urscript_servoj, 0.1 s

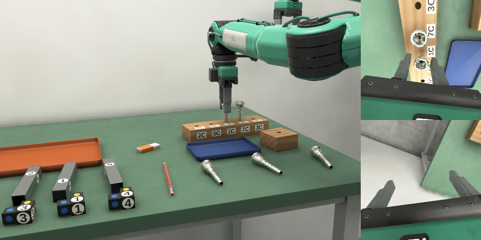R joints 99 16 -84 74 -84 98 -116, 667 -28 267, 2 3 -100, 8 100 4, 110. L joints 75 41 -72 77 77 -95 79, 698 310 87, 0 0 -100, -71 70 0, 39. Torso joints 587. Camera 140 1192 319, 62 -75 -25, -78 -63 -3
servoj([1.7300, 0.2748, -1.4733, 1.2954, -1.4609, 1.7055, -2.0212]) # right
rq_move(0) # right
servoj([1.3077, 0.7134, -1.2589, 1.3405, 1.3466, -1.6550, 1.3773]) # left
rq_move(165) # left
set_torso([0.587])

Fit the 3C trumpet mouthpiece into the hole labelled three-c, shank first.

servoj([1.7302, 0.2750, -1.4732, 1.2964, -1.4609, 1.7055, -2.0207]) # right
servoj([1.3150, 0.7139, -1.2548, 1.3450, 1.3497, -1.6658, 1.3813]) # left
